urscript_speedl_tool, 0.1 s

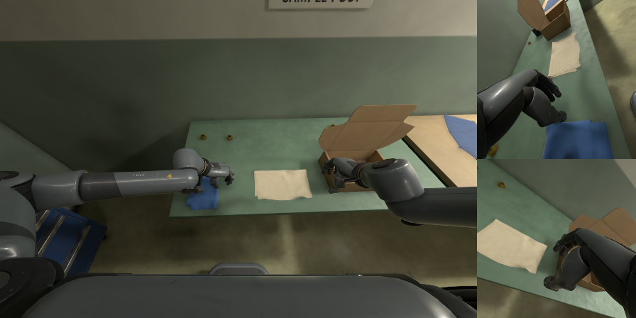R 317 482 281, -1 100 1, 13 0 99, 60, tips 17 9 123, 27 85 125, 6 86 124, -16 85 121. L -70 596 333, -2 100 -1, -89 -3 -46, 32, tips 17 -23 124, 26 -71 125, 6 -71 125, -15 -71 121. Base. Head 0 52. Camera 685, 0 79 61, 100 0 0

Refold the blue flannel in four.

speedl(in_tool([-0.017, -0.034, -0.058, 0.06, -0.02, 0.10]), a=5) # right
rq_move(97) # right
set_thumb([0.000, 0.000, 0.000]) # right
set_index([0.000, 0.000, 0.000]) # right
set_middle([0.000, 0.000, 0.000]) # right
set_ring([0.000, 0.000, 0.000]) # right
speedl(in_tool([-0.014, 0.045, 0.027, -0.05, 0.00, 0.43]), a=5) # left
rq_move(171) # left
set_thumb([0.000, 0.000, 0.000]) # left
set_index([0.000, 0.000, 0.000]) # left
set_middle([0.000, 0.000, 0.000]) # left
set_ring([0.000, 0.000, 0.000]) # left
set_base([0.000, 0.000, 0.00])
set_head([0.00, 0.00])
